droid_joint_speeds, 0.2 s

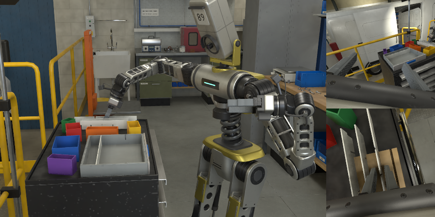R joints 77 94 -85 117 -114 67 56, 396 -468 45, 38 -19 -91, -46 -89 0, 20. L joints -7 37 69 128 118 -85 130, 301 361 286, 75 -66 -7, -63 -66 -41, 110. Torso joints 480. Base. Camera 1042 1211 586, -48 -83 -27, -86 50 0

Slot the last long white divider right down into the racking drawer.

[0.00, -0.01, -0.01, -0.01, -0.01, -0.01, 0.00, 0.82, 0.00, 0.00, 0.00, 0.00, 0.00, 0.00, 0.00, 0.00, 0.000, 0.000, 0.000, 0.00]
